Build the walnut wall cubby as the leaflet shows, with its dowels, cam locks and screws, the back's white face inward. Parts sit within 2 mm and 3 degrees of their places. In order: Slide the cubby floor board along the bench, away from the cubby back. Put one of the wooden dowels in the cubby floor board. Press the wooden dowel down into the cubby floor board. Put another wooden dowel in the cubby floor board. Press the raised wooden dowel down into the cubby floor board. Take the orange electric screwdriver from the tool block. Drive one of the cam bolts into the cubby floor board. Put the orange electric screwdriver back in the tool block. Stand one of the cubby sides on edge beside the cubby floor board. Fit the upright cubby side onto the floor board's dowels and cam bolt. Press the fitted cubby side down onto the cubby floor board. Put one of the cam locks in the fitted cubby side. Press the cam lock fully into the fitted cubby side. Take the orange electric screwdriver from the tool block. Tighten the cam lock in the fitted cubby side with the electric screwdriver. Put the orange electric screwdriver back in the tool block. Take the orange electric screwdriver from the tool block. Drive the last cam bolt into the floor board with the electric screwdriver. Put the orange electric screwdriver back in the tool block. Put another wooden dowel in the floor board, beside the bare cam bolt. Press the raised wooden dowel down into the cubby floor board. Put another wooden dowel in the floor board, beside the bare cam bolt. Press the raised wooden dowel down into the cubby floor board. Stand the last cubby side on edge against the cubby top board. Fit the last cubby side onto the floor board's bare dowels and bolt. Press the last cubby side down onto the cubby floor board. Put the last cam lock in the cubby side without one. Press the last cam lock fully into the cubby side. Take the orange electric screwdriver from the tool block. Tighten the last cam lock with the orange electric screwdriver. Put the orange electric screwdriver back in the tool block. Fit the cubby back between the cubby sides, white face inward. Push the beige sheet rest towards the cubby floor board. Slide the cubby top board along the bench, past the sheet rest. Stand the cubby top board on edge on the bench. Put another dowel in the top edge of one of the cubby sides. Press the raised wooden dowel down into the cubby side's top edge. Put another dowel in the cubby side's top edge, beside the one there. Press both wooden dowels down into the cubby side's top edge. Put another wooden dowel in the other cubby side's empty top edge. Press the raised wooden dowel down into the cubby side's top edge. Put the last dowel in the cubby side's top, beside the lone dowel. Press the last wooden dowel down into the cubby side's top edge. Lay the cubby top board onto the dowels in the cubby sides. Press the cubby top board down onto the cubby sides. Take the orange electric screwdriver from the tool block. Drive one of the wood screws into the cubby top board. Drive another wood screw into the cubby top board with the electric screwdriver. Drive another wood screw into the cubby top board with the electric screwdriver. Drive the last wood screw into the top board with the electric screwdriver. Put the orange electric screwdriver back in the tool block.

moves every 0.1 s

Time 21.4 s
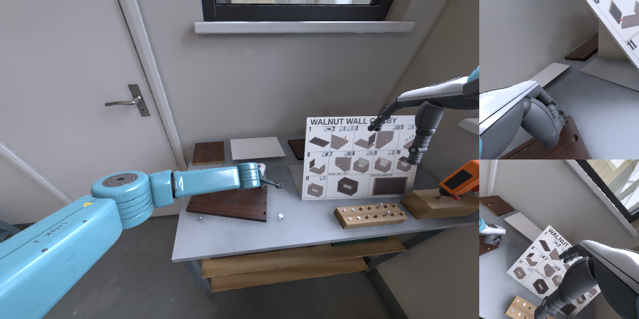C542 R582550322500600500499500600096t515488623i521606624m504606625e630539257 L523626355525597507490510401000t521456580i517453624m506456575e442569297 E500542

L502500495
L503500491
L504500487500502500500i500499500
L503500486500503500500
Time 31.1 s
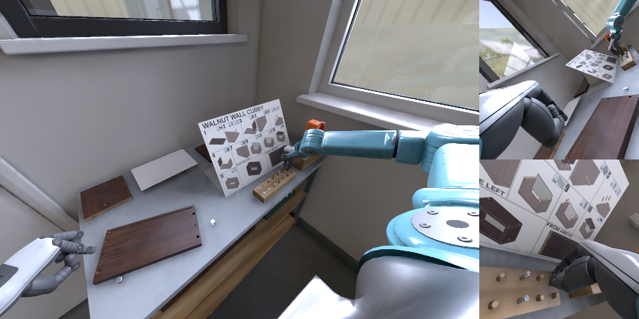C539 R552619384501600500491500600000t515538625i517556625m506544566e607547313 L420591285510582556487557419000t521456580i518454624m506456575e380551175 E465539

R500489500
R500486500
R500488500
R500493500
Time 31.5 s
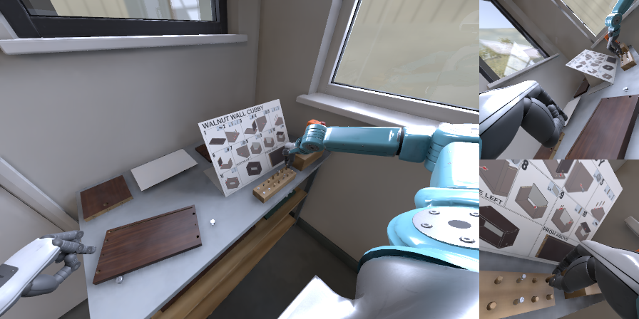C539 R552614384501600500491500600000t515538625i518556625m506544566e607545313 L420591285510582557487557419000t521456580i518454624m506456575e380551175 E465539

hold
hold
hold
R500494500
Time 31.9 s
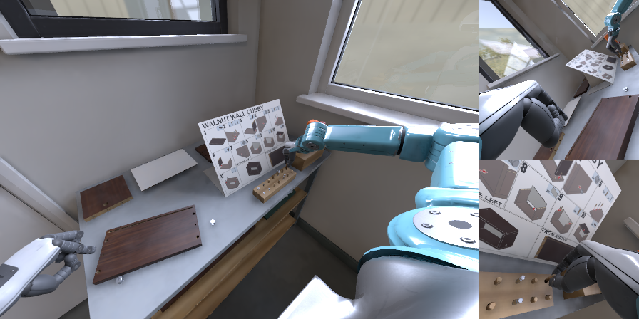C539 R552613384501600500491500600000t515538625i518556625m506544566e607545312 L420591285510582556487557419000t521456580i518454624m506456575e380551175 E465539

R500488500
R500486500
R500488500
R500493500
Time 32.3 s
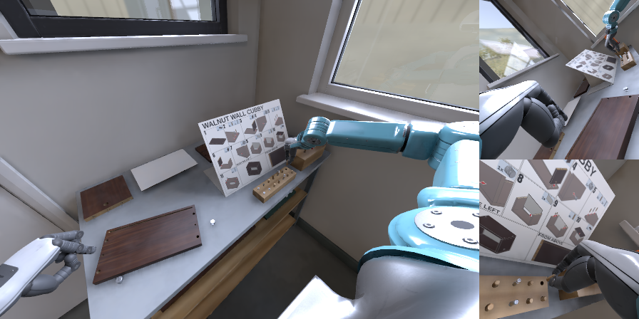C539 R552608384501600500491500600000t515538625i518556625m506544566e608544312 L420591285510582557487557419000t521456580i518454624m506456575e380551175 E465539

hold
hold
R491495498499497500500
R482488496498493500500
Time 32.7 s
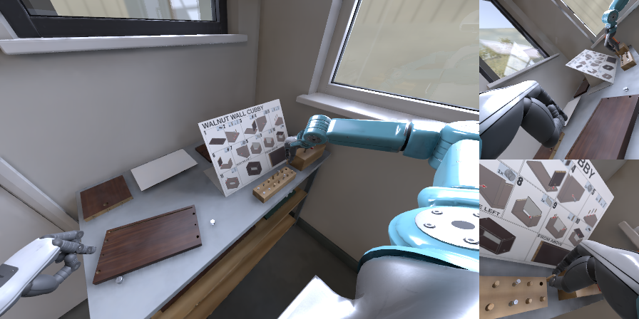C539 R552608384501600500491500600000t515538625i518556625m506544566e608544312 L420591285510582556487557419000t521456580i518454624m506456575e380551175 E465539

R470481493498489500500
R462477490498486501500
R455479487497484500500
R452483486497483500500
